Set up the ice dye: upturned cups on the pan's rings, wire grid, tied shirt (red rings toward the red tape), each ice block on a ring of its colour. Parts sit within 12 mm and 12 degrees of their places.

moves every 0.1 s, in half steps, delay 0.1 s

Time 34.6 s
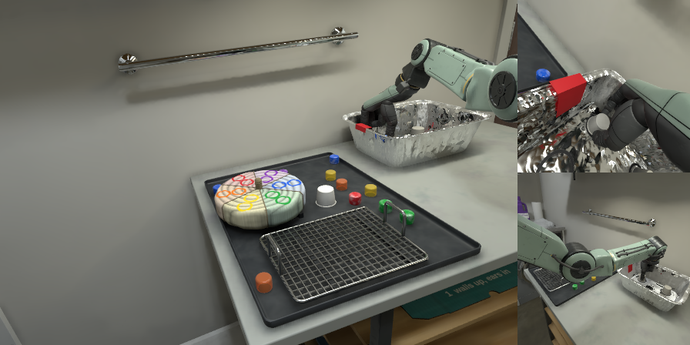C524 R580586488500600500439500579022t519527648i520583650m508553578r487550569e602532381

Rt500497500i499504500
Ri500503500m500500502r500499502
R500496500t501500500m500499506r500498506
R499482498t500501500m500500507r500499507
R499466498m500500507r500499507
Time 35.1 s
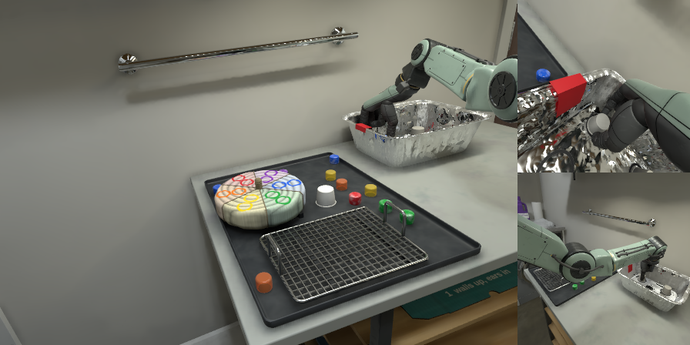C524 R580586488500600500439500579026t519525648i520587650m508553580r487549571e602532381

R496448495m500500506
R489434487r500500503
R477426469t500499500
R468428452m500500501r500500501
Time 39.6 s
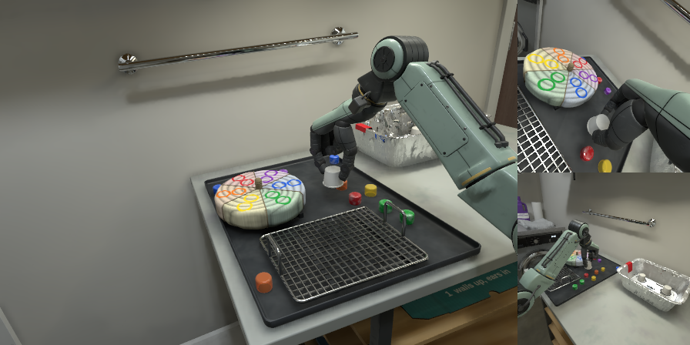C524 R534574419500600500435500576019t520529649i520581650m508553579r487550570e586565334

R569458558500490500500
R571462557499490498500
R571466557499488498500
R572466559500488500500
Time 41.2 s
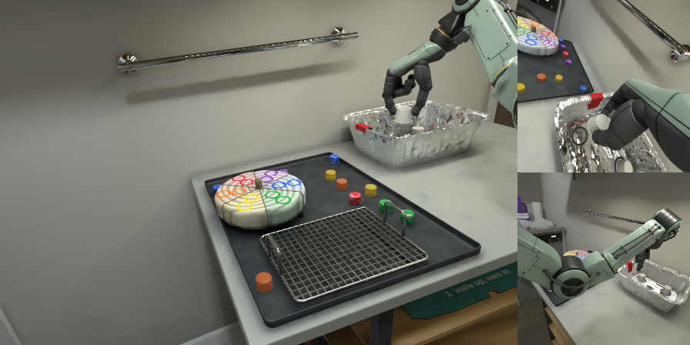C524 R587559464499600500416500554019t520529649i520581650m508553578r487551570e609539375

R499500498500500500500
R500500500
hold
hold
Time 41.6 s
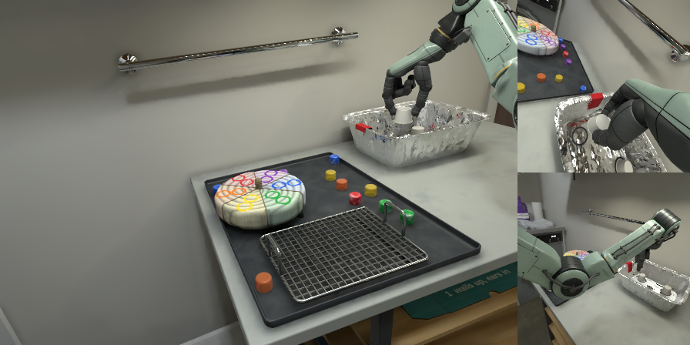C524 R587559463500600500416500554019t520529649i520581650m508553578r487551570e609539374

hold
R500518500
R498538501
R498558501
R499568503
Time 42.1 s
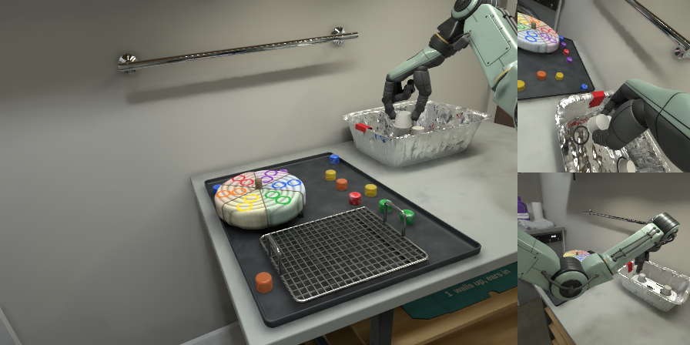C524 R587563464500600500416500554019t520529649i520581650m508553578r487551570e608540373

R501572502
R500568500
R499558498
R500542500
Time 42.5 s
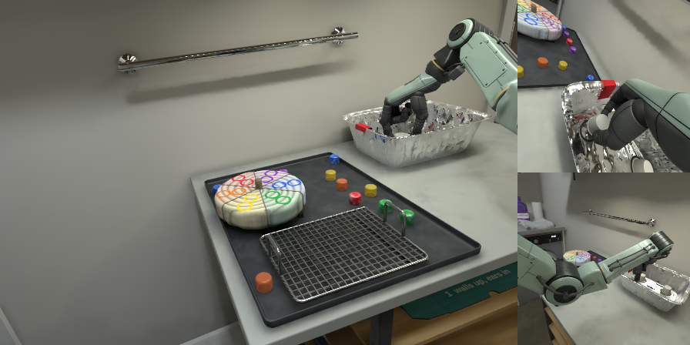C524 R587579464499600500416500554019t520529649i520581650m508553578r487551570e608544370

R500528500
R500514500t500505499i500496499
R500506500t500502500i500498500
R500502500t500499500i500501500
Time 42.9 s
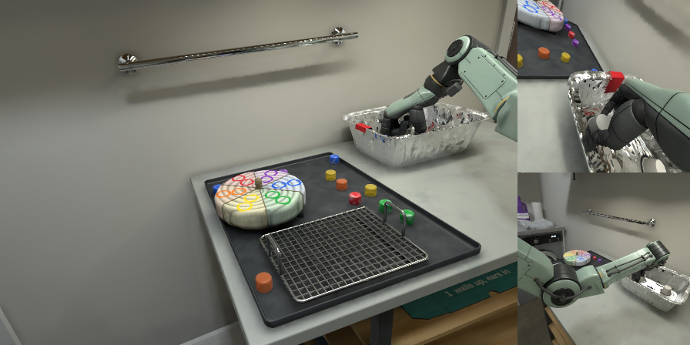C524 R587586464500600500416500554019t520529649i520581650m508553578r487551570e608546368

hold
Rt500499500i500501500
R500502500t500499500i500501500
Rt500497500i500503500
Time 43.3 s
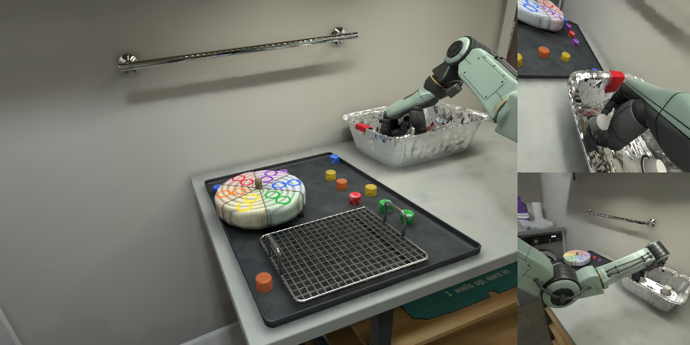C524 R587586464500600500416500554022t520527649i520583650m508553578r487551570e608546368

Rt501496500i500503500
Rt500497500i500503500m500500502r500499502
R500496500t500499500m500499506r500498505
R500482500t500501500m500499508r500499507
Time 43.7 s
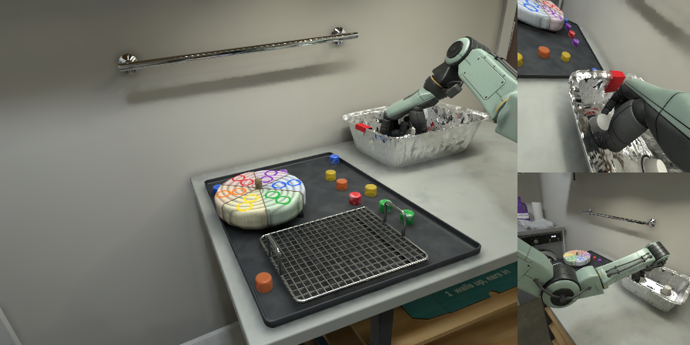C524 R587586464500600500416500554027t520524649i520586650m508553579r487550571e608546368

R500464500500498500500m500500507r500499507
R499444498501494502500m500500505
R498428494501490504500r500499503
R490418482502484506500m499500502
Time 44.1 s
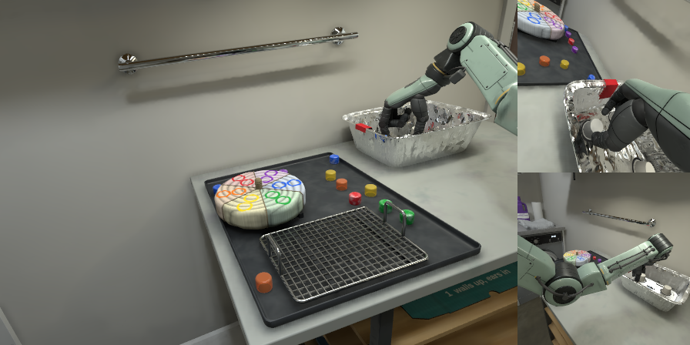C524 R587576464499600501414498551026t520525649i520587650m508552588r487549578e608544370

R477412468504480507500r500500501
R462426449503480510500
R451446432501480510500i499500500m500500501
R442472420501480510500
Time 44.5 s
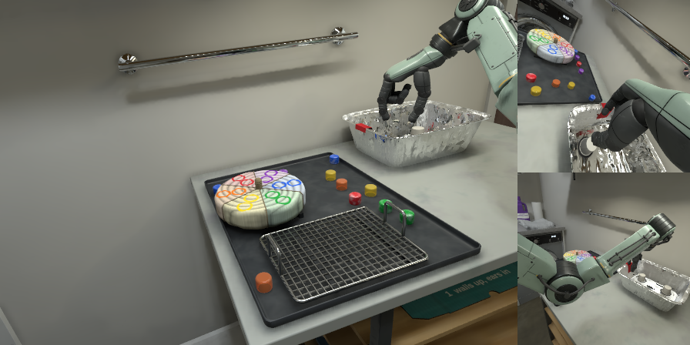C524 R581559455493600504408492538026t520525649i520587650m508552589r487548580e608543371

R439490415501480510500
R437506415501478510500
R437516415501478510500
R439524415499480511500
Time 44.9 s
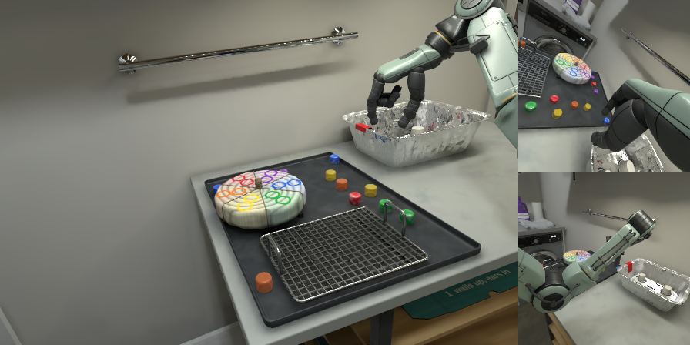C524 R567557437485599505404485523026t520525649i519587650m508552590r487548580e604551362

R439526417499480511500
R439528417499478511500
R439528417499478511500
R437528417497480511500
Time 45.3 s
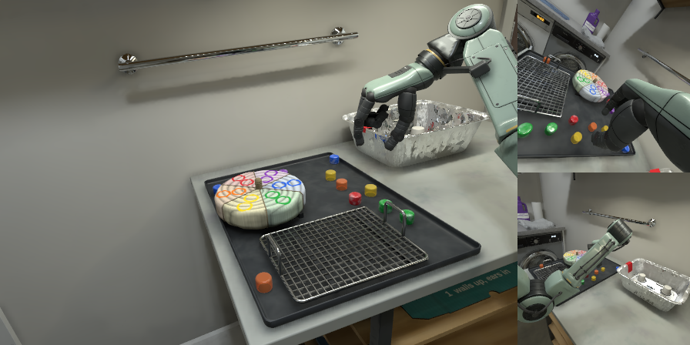C524 R552563416477597503403477506026t520525649i519587650m508552590r487548580e599561346

R437528417497480511500
R439528417497478511500
R439528417497478511500
R440528419497480511500
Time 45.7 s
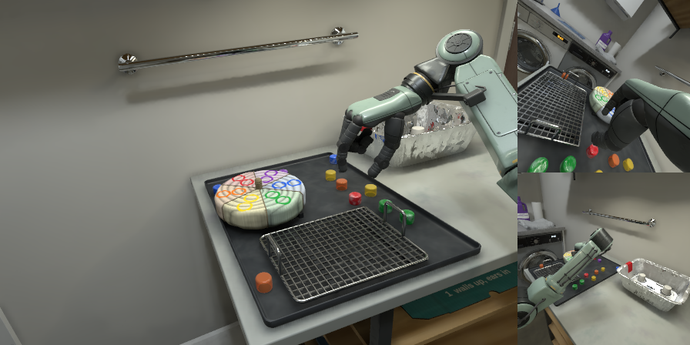C524 R540568399470595498405470493026t520525649i519587650m508552590r487548580e596565336

R441528420499480509500
R444524426497480509500
R451522434497480511500
R462518447497484509500
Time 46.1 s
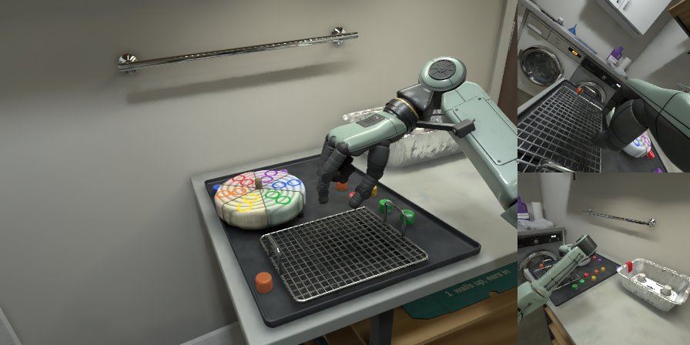C524 R527574382464593492409463479026t520525649i519587650m508552590r487548580e594569325

R473514461496488508500
R485506480497492505500
hold
hold
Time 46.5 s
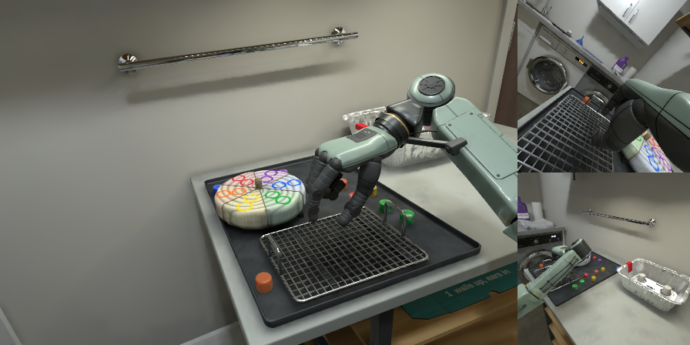C524 R521576375461591487413459472026t520525649i519587650m508552590r487548580e594570320

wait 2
Ri500501500
Rt518507500i500514500m500502504r500500502
Rt548531491i500541495m498514538r500499519
Rt561556473i504565481m497565560r496530556
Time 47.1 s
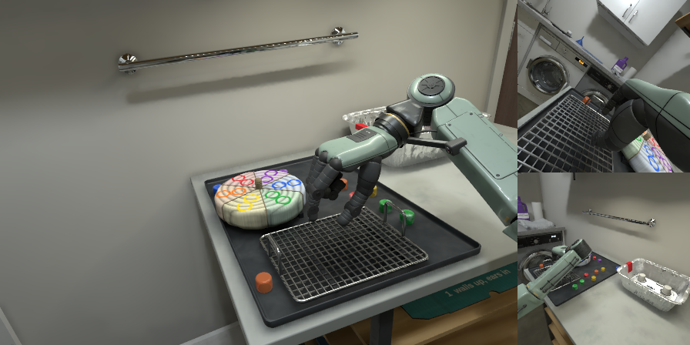C524 R522576375461591487413459472026t524526649i520590650m508552590r487548580e594570321

Rt544573453i514566468m498617534r492592555
Rt502574446i511542473m500616493r492617521
Ri510519484r495591485
Rt487519486i504503497m501514490
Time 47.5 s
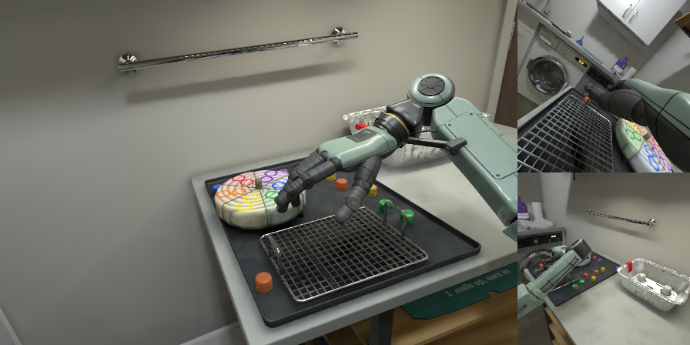C524 R522576375461591487413459472038t583612596i531668621m505672633r479648637e594570321

Rt495501502i503495505m500490508r499512490
Rt496490513i503483515m500439526r501476515
Rt487482519i503478518m501386497r506409516
Rt476476519i503473518m501388449r509379471
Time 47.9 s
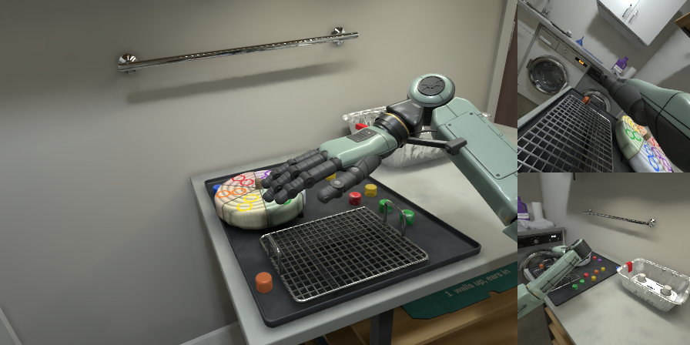C524 R522576375461591487413459472023t571619594i535663625m506660640r478665626e594570321

Rt476481512m500432432r507411430
Rt483489504i500487506m500482454
Rt491496501i500493503
Rt497497500m500500492r500501493
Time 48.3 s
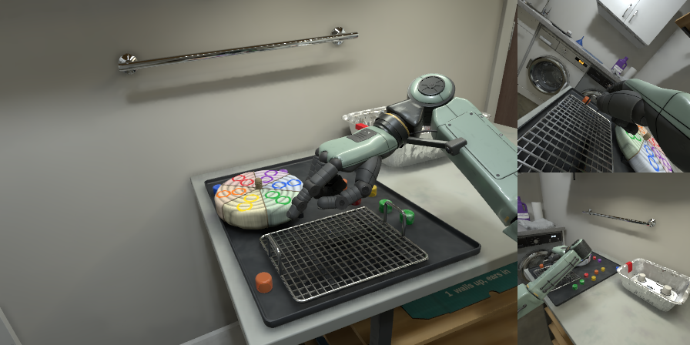C524 R522576375461591487413459472000t544596613i537636643m507548586r486545578e594570321

R497504499t499498501i500498501m500501494
R489526497t500498501r500500499
R479546494t500499500
R472554490
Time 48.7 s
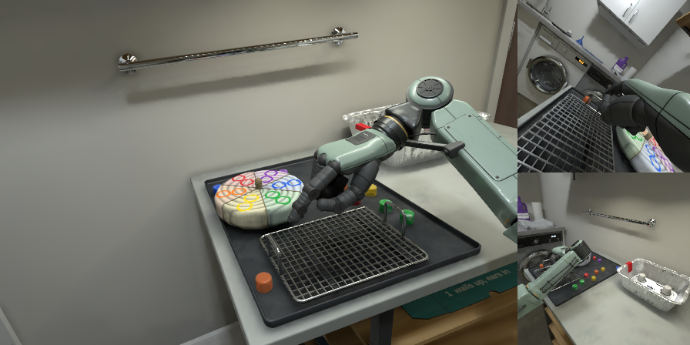C524 R520579375461591487413459472000t541593613i537632645m507548578r486546571e594570320

R470552491
R465548488
R465544488502500499500
R474528492503500491500
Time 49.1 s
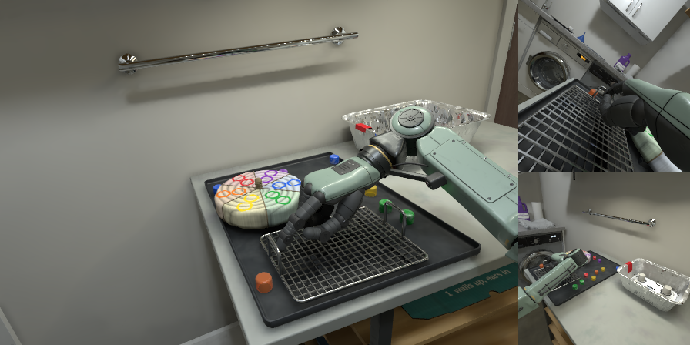C524 R513590372461591487413459472000t541593613i537632645m507548577r486545571e594571317

R486510496507500483500
R493502498506500481500
R497500499505500484500
R500498500503500491500
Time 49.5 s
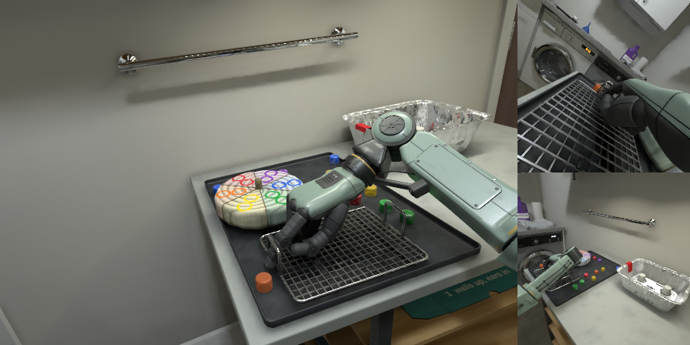C524 R510595371473596491409471471000t541593613i537632645m507548577r486545571e591570318

R500500500
hold
Ri499498501
R500498500
R500490500e499492498
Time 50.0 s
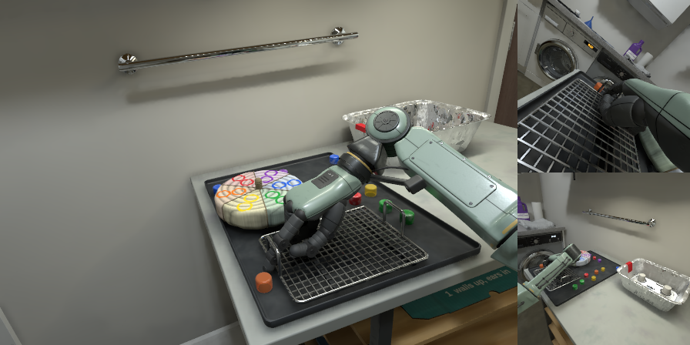C524 R510595371475597491408474470000t541593613i537633645m507548577r486545571e591570318

R500480500e499478498
R500474500i500498500e499472498
R500478500e500478500
hold
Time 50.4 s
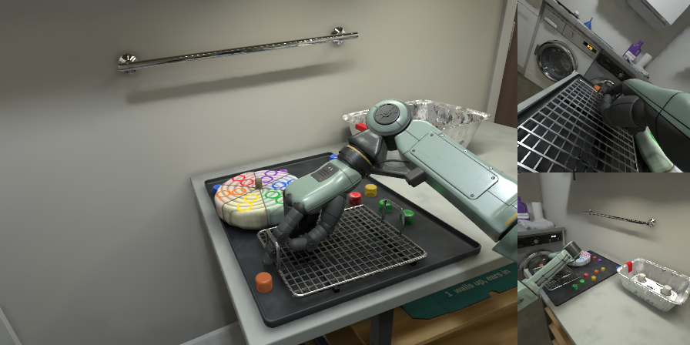C524 R510591371475596491408474470000t541593613i537633645m507548577r486545571e591566318

hold
hold
hold
hold
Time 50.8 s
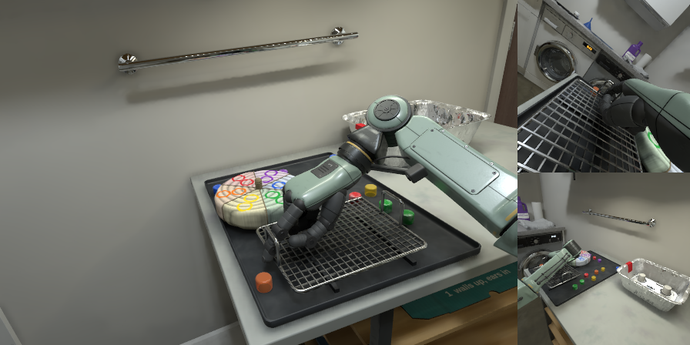C524 R510590371475596491408474470000t541593613i537632645m507548577r486545571e591565318

Ri501497501
hold
R500494500
R502488499i500497501
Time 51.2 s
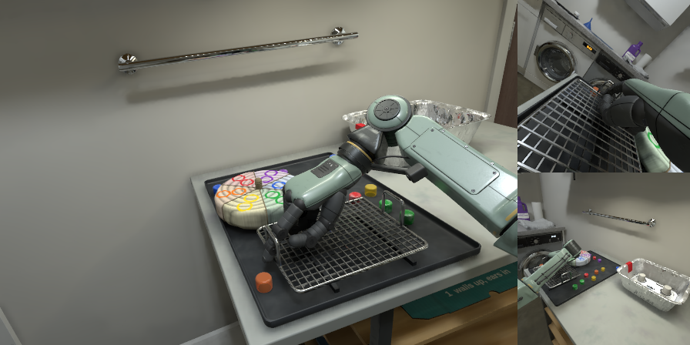C524 R510590371475596491408474470000t541593613i538632645m507548577r486545571e591565318

R502478499
R500466500i499497501
R500452500500508500500i499498501
R503442501500518500500
